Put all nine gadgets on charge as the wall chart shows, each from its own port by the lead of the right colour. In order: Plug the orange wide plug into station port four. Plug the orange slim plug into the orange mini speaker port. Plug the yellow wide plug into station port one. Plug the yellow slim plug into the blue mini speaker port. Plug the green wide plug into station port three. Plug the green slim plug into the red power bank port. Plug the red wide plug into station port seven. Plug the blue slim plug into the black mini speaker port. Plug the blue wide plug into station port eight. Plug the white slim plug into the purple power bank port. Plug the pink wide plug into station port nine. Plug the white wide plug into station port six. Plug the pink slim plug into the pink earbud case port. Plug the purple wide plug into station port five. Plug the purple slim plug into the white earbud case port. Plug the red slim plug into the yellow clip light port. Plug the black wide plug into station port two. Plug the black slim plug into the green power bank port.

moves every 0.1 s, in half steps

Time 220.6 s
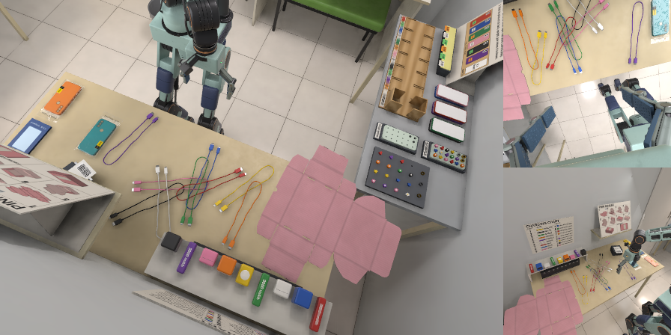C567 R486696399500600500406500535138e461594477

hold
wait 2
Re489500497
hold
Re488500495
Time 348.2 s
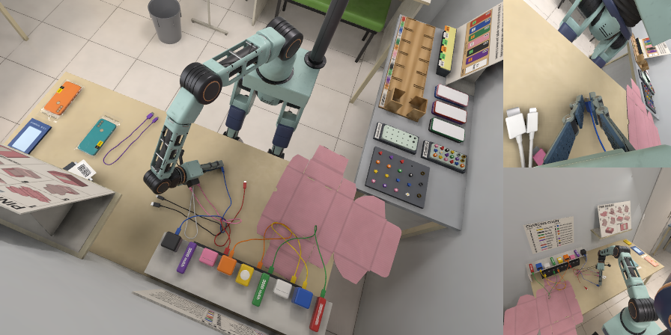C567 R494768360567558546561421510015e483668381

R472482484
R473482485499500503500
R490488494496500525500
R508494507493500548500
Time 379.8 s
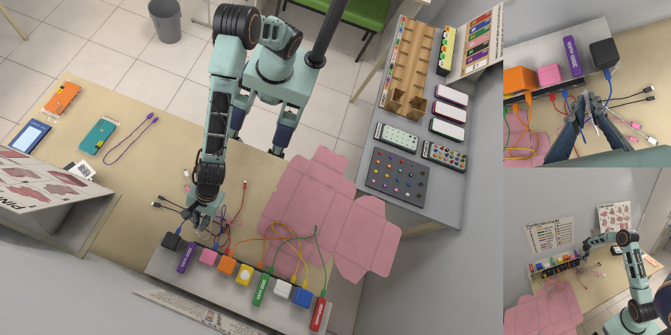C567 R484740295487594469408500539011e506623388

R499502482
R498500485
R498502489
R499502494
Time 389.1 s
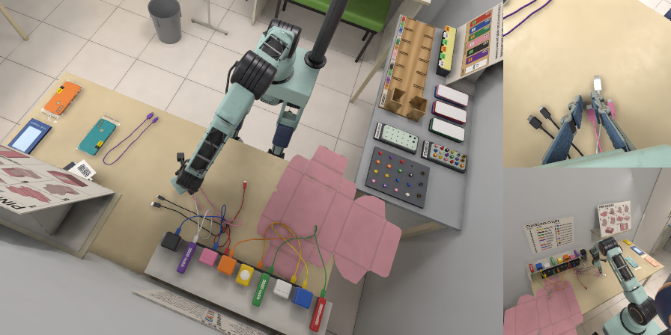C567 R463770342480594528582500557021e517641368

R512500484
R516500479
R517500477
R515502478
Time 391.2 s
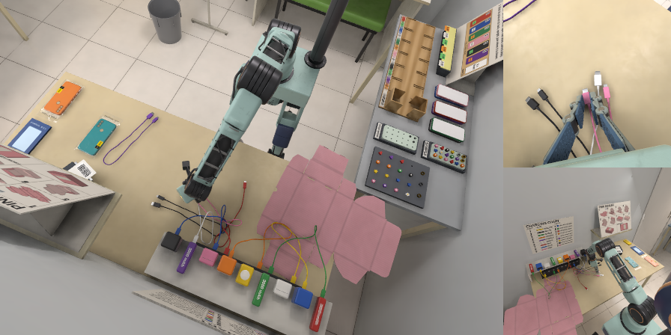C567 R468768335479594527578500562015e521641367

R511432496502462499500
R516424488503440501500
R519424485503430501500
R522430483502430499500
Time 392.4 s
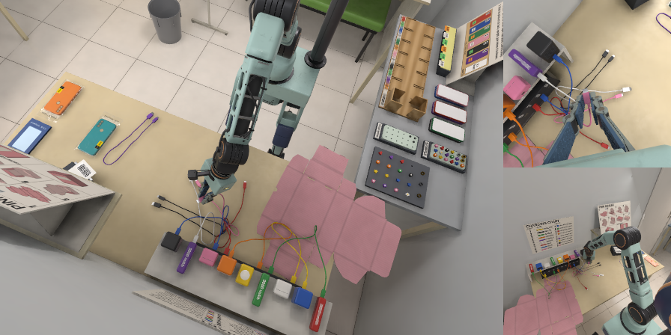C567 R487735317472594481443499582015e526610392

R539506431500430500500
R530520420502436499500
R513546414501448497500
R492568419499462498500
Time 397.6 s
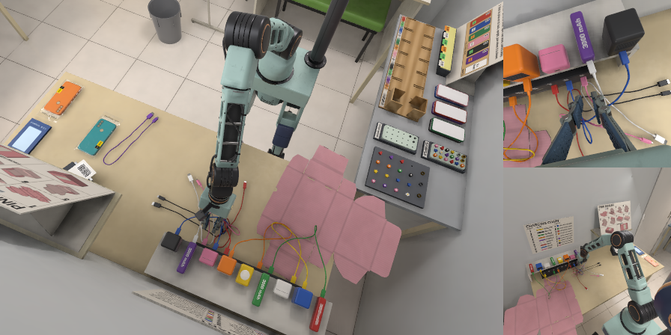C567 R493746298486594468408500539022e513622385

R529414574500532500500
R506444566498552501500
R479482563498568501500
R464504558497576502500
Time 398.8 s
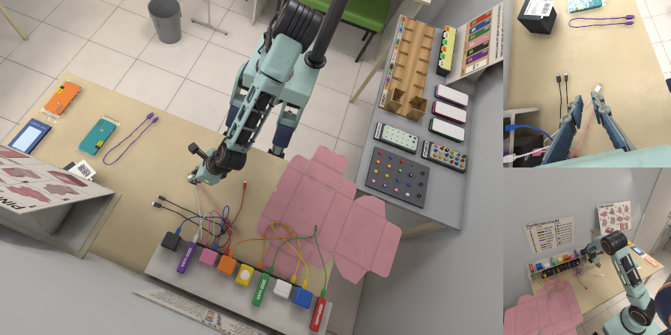C567 R475740339459590515536501593022e539616382

R464526553503576505500
R466536550505576504500
R473548541504574502500e454564457
R480568530504564502500e450574457
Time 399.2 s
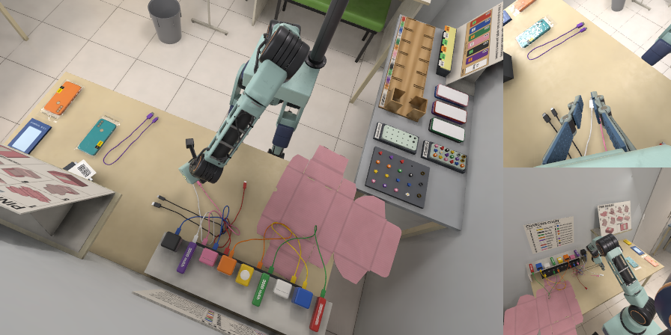C567 R468748349471588538581501559022e532628372

R486580520504550502500
R493568508501526502500
R497548502498508501500
R500526500
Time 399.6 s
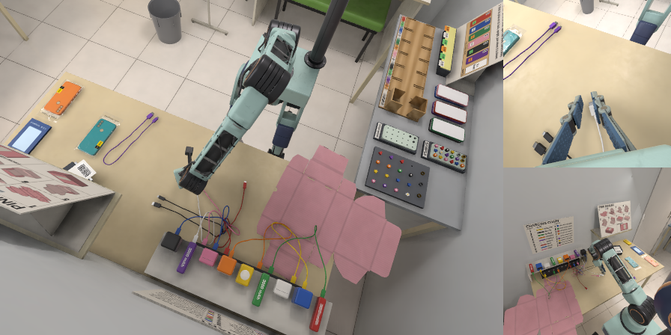C567 R466762352481587545593501538022e525641365

R500514500
hold
hold
hold
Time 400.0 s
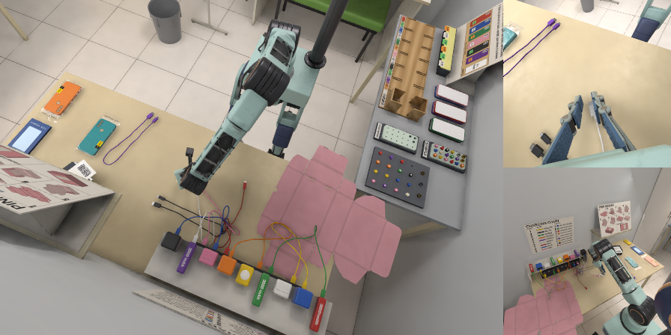C567 R466764352481587545593501538022e525642365

R507506489502492499500
R513514479503486498500
R513518479
R508516486500496500500
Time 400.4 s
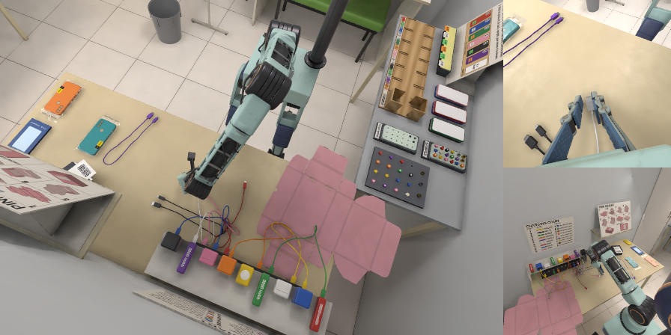C567 R468766348479587545590500544022e526645363

R505510493
R501504497500498500500
R500500500
hold
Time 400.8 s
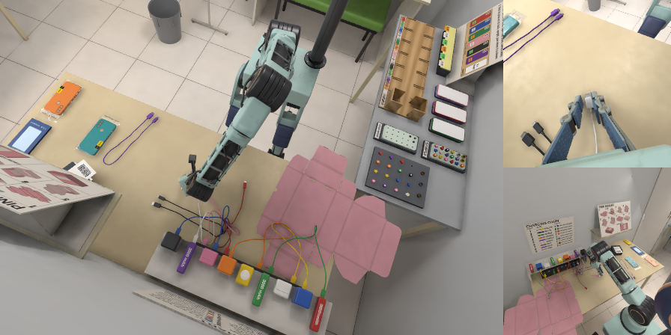C567 R469767348478587545589500545022e527646363

R500500500
R500504500
R500510500
R500512500
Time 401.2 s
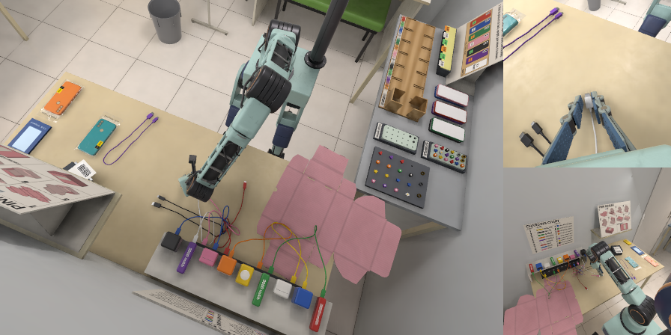C567 R469769347478587545589500545022e527646363

R500510500
R500510500
R500510500
R500512500
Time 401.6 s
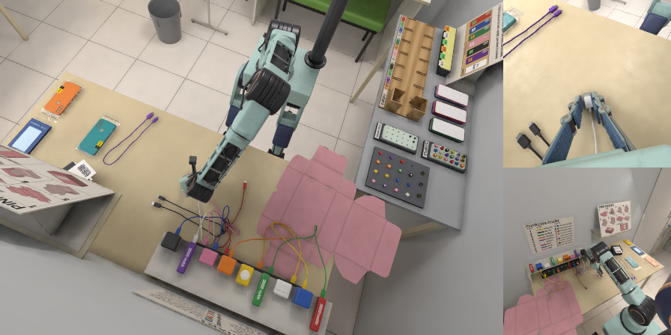C567 R469770347478587545589500545022e526648362

R500500500
hold
hold
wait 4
R500498500
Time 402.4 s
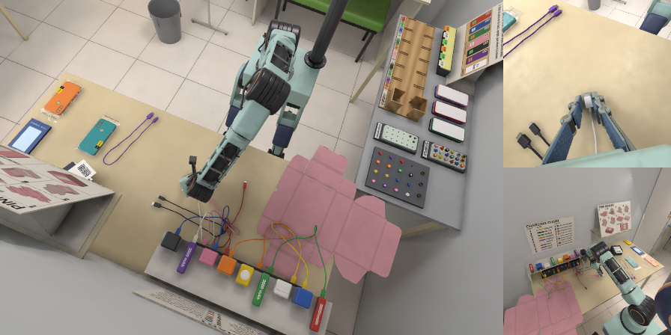C567 R469770347478587545589500545022e527648362

R502498499
R502498496
R503500494
R502500492
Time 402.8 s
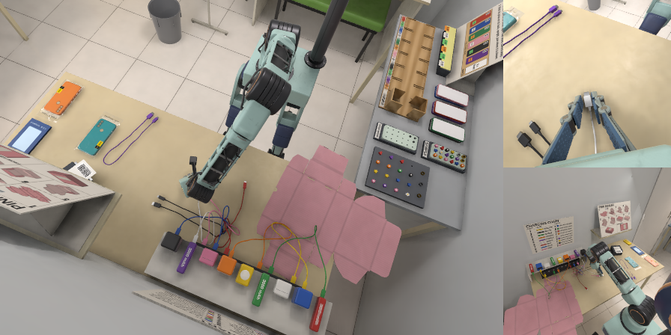C567 R469770347478587545589500545022e527648362

R504500491
R504500491
R503500494
R502500496
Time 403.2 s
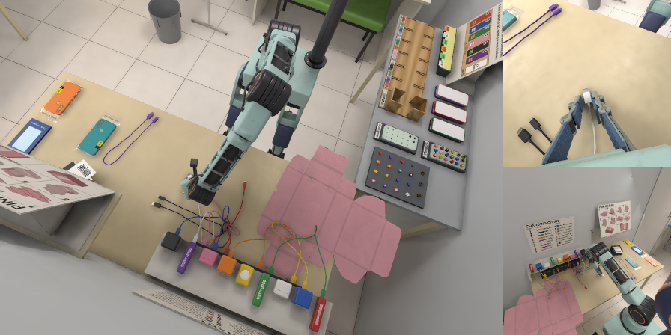C567 R470770345478587545589500545022e527648362

hold
hold
hold
hold
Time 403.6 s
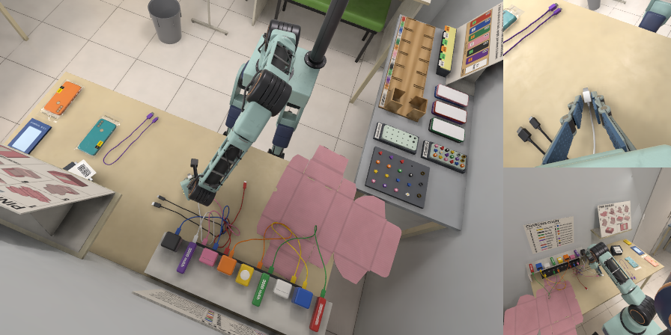C567 R470770345478587545589500545022e527648362

hold
R500502500501502502500
R498502501501504502478
hold
hold
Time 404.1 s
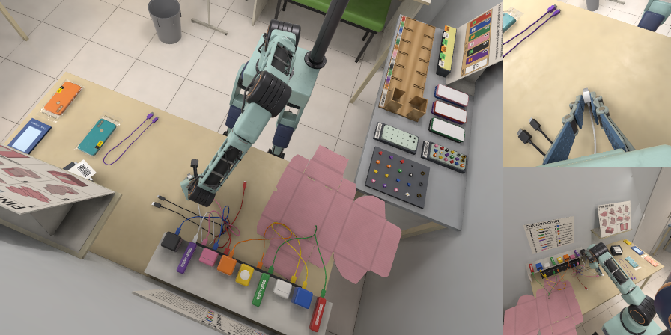C567 R470770345478586546590500543015e527649361

hold
hold
hold
hold
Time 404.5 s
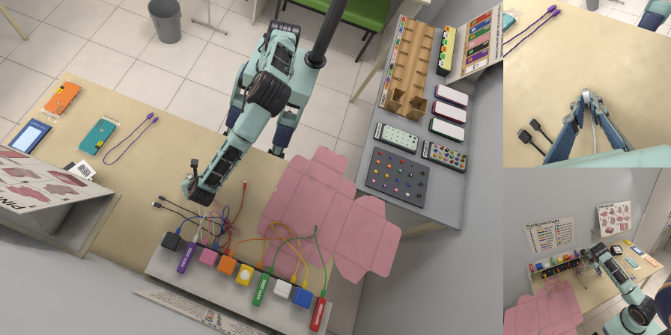C567 R470770345478586545590500543015e527649361

hold
hold
R503474501500490500500
R509446499500476500500
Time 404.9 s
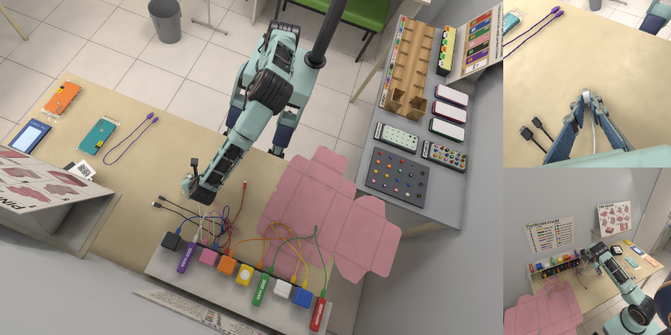C567 R470766345476586544588500548015e528647362

R520426491500454500500
R529420479500436500500
R535422468501428502500
R539426464503424501500
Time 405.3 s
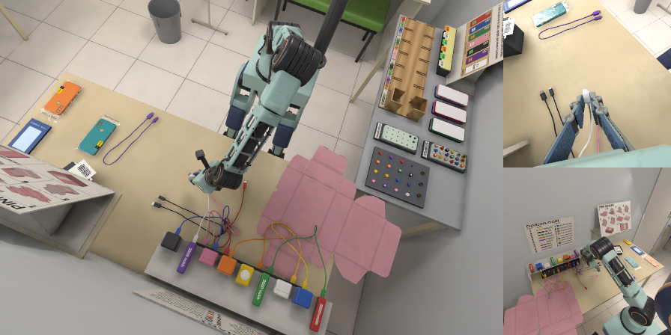C567 R477750340458587527555501584015e541629370

R543434459503424501500
R547440454502424499500e532434560
R555452447502426499500e523446556
R563466438500426500500e522460545
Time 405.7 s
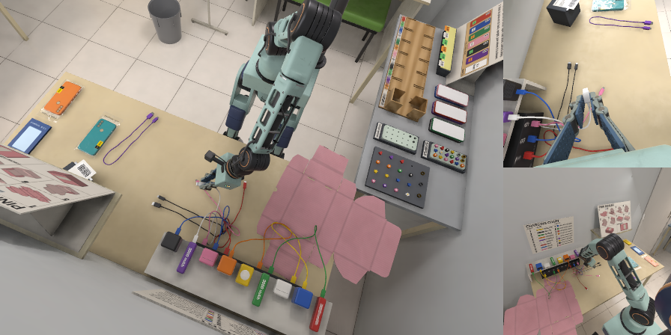C567 R488738329450586500500500600015e549615383

R572478428500424500500e518470536
R573486426500424500500e511478526
R573490426500424500500e500484521
R574490425500424500500e489486518
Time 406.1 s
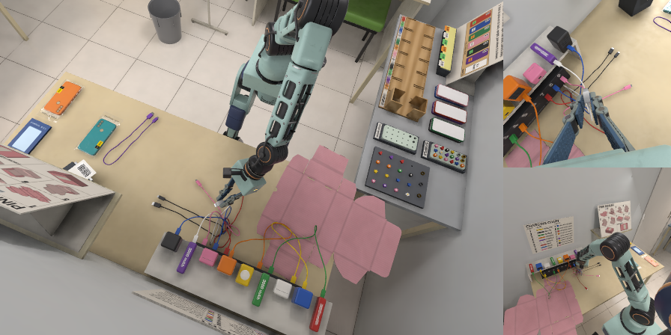C567 R505734314457586472445500584015e551609389

R575492422500424500500
R572496417500428500500
R565506405499442498500
R555520392499458498500
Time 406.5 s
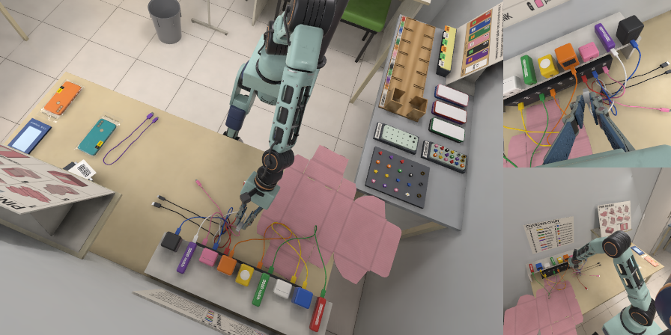C567 R520734294475586456412499548015e545610388

R540548398499472498500
R524572417499482498500
R503588450
R487590477
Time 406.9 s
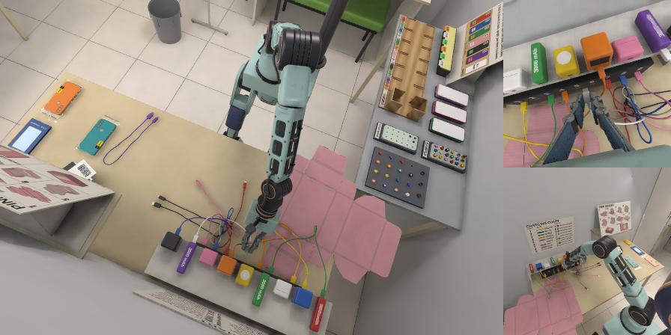C567 R524750279481586454407500538015e541624374

R482564497498500501500
R481532504
R483512507
R482510506
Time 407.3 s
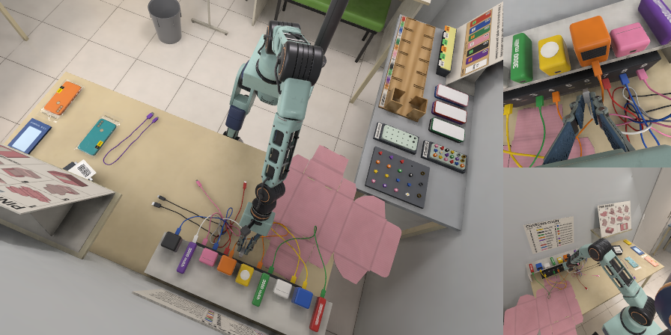C567 R521757280481586453407500538015e543630369

R486508504
R492504502
R497502502
hold
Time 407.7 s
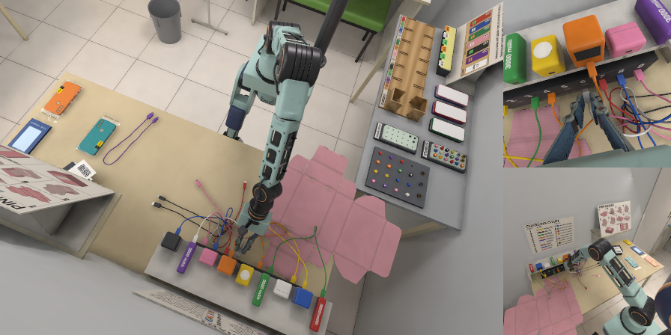C567 R520758280480586453407500538015e542630369

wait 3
R497500499
R495500496499500498500
R496502493
R496502493
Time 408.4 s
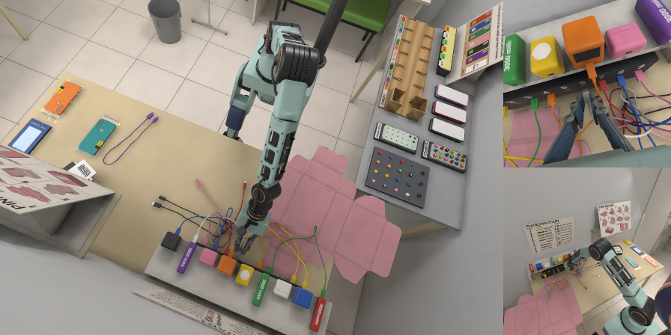C567 R519758279481586453407500538015e541631369

R496500493
R495500491
R495500491
R494500490
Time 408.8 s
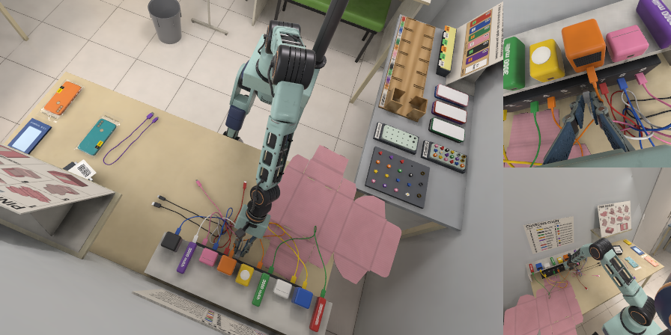C567 R518758278481586453408500538015e539632368

R494500490
R493500488500500500500
R492500486
R491502484
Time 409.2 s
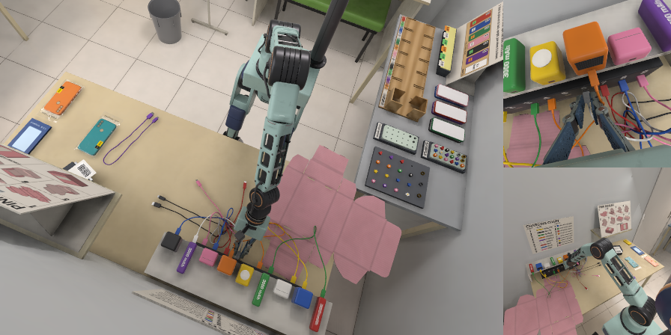C567 R518758276481587454407500538015e537633368

R490502483
R490502483
R489500481
R499502498500500500500
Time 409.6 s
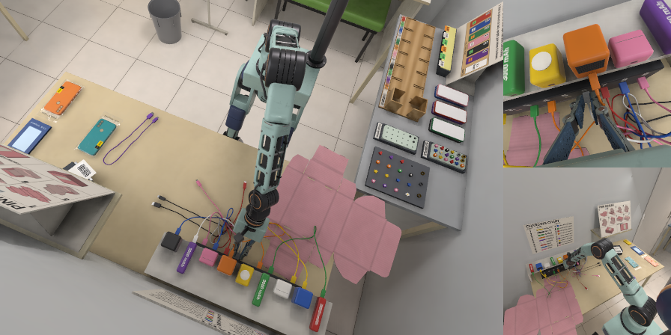C567 R517758275481587455407500538015e534634368

hold
hold
R499500498498500501500
hold
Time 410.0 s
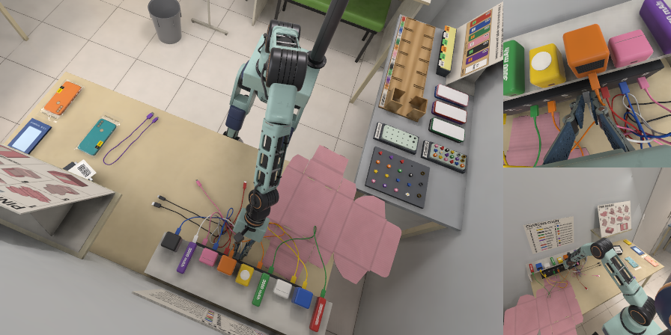C567 R517758275481587454407500538015e536633368

hold
R499500498500500500514
R497500499497500499507
hold
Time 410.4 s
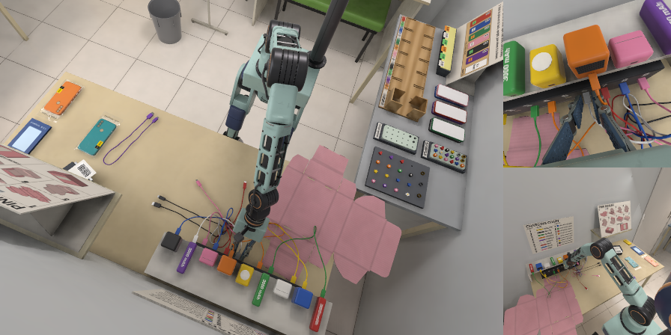C567 R517758275481586453407500538026e536633368

R500500500500500500500
R500498500
R502488508
R509476516
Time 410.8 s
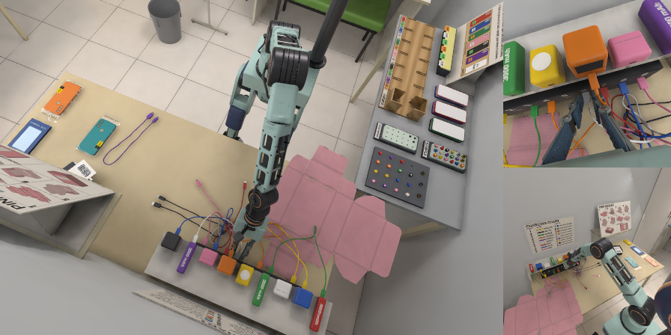C567 R517757276481586453407500538022e537632368

R515472514
R519470510
R532442511
R538412522500506500500
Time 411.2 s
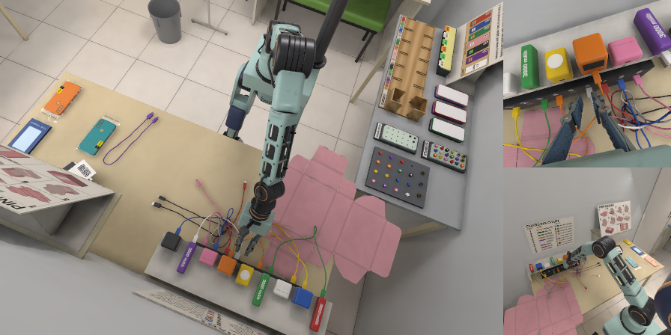C567 R522749279481586453407501538022e539625373

R510410550503526498500
R472438576507546496500
R445472585508564493500
R438498584508574493500
